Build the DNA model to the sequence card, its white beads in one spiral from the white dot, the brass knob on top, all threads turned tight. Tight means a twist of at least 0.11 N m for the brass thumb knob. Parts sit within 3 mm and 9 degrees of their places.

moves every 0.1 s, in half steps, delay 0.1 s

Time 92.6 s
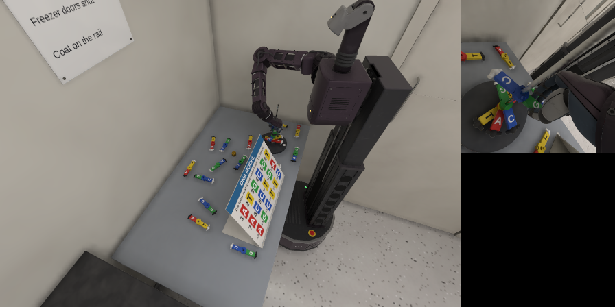C549 R555715473501600500600499493014t513524604i520551605m505551605r492535547l482535543e538634524

R501546498500500502500e507536494
R500530498e511530502
R501520498e511524504
R502510500
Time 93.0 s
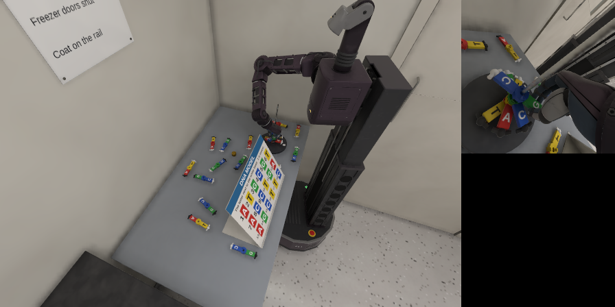C549 R555726473500600500600500493014t513524604i520551605m505551605r492535547l482535543e540643522

hold
hold
hold
hold
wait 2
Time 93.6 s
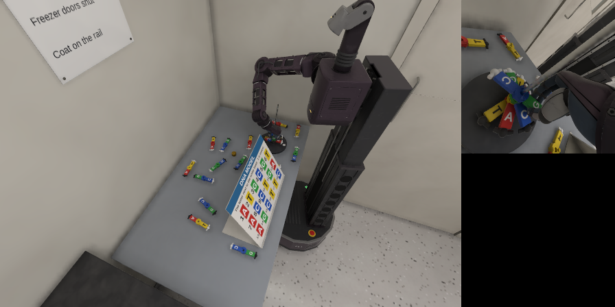C549 R555727473500600500600500493014t513524604i520551605m505551605r492535547l482535543e540644523

R500498500
hold
Rt501519493i499492497r500501500
hold
hold
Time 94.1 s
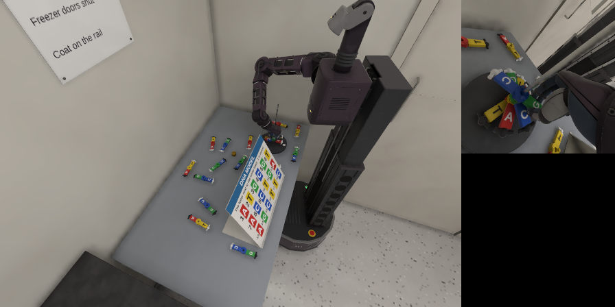C549 R555727473500600500600500493014t513525604i520551605m505551605r492535547l482535543e541644523

Rt500509498i499496499m500496498
Rt500499500i500499500m500499500r500499500
Rt500497500i500502500m500502500
Rt500496500i500504500m500504500
